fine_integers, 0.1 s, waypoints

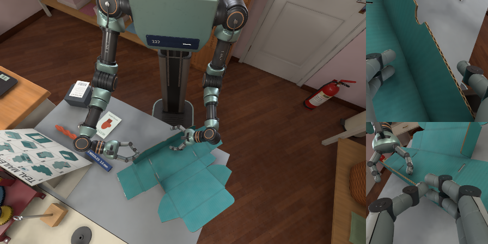R 546 -150 101, 3 93 -36, 92 -17 -36, 0, tips 0 -7 143, 12 5 146, -12 5 146. L 430 22 42, -12 -81 -57, -94 -9 33, 86, tips 0 51 145, 12 -50 147, -12 -54 145. Base. Camera 755 36 914, -44 4 -90, -4 100 7
54573,-15040,10127,-17030,-10920,-7887,0,0,-662,14316,1152,514,14609,-1151,532,14554,43016,2231,4209,17763,-13574,5609,8561,0,5096,14518,1152,-4997,14651,-1151,-5353,14524,0,0,0

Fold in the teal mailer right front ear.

54511,-14543,10533,-16707,-11950,-7726,838,0,-1615,14469,1151,1187,14709,-1152,1342,14736,41894,2231,1903,17825,-12969,4535,9475,0,5122,14515,1151,-5021,14604,-1151,-6915,14572,7,-23,-8
